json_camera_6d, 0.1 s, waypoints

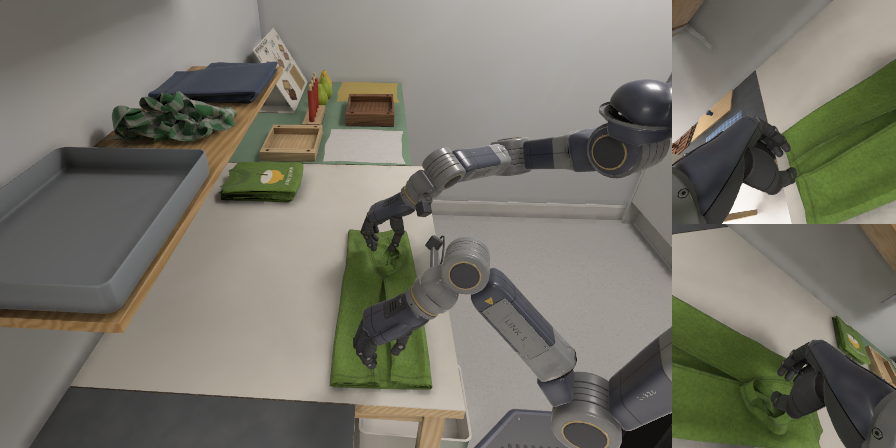R 109 51 1030, 2 82 57, -97 -13 21, 24, tips 15 27 124, 21 66 125, 4 66 125, -13 67 121, -27 69 109. L 85 221 781, 4 82 58, 100 -1 -5, 24, tips 15 -27 124, 21 -67 126, 4 -66 125, -12 -67 122, -28 -69 109. Base. Camera 1505, -2 -82 -57
{"right": {"position": [0.109, 0.051, 1.030], "rotation": [-0.241, 0.558, -0.794, -0.971, -0.125, 0.206], "gripper": 0.024, "thumb": [0.015, 0.027, 0.124], "index": [0.021, 0.066, 0.125], "middle": [0.004, 0.066, 0.125], "ring": [-0.013, 0.067, 0.121], "little": [-0.027, 0.069, 0.109]}, "left": {"position": [0.085, 0.221, 0.781], "rotation": [0.038, -0.577, 0.816, 0.999, -0.010, -0.053], "gripper": 0.024, "thumb": [0.015, -0.027, 0.124], "index": [0.021, -0.067, 0.126], "middle": [0.004, -0.066, 0.125], "ring": [-0.012, -0.067, 0.122], "little": [-0.028, -0.069, 0.109]}, "base": [0.000, 0.000, 0.000]}

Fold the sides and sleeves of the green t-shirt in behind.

{"right": {"position": [0.106, 0.049, 1.028], "rotation": [-0.221, 0.560, -0.798, -0.975, -0.114, 0.191], "gripper": 0.024, "thumb": [0.015, 0.028, 0.124], "index": [0.021, 0.066, 0.125], "middle": [0.004, 0.065, 0.125], "ring": [-0.013, 0.067, 0.121], "little": [-0.027, 0.068, 0.109]}, "left": {"position": [0.085, 0.220, 0.780], "rotation": [0.038, -0.575, 0.817, 0.999, -0.003, -0.049], "gripper": 0.024, "thumb": [0.015, -0.027, 0.125], "index": [0.021, -0.066, 0.126], "middle": [0.004, -0.067, 0.125], "ring": [-0.012, -0.067, 0.122], "little": [-0.028, -0.069, 0.109]}, "base": [-0.001, 0.000, 0.000]}
